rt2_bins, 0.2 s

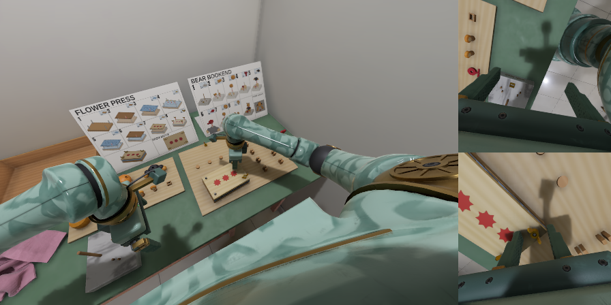R 431 -229 891, 0 -1 -100, 89 -45 1, 42. L 286 102 1032, 0 0 -100, -100 -10 0, 110. Base. Camera 109 -35 1441, 54 -28 -79, -46 -89 0

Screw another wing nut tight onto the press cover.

0 128 128 128 128 128 127 232 128 128 128 128 128 128 0 128 128 128
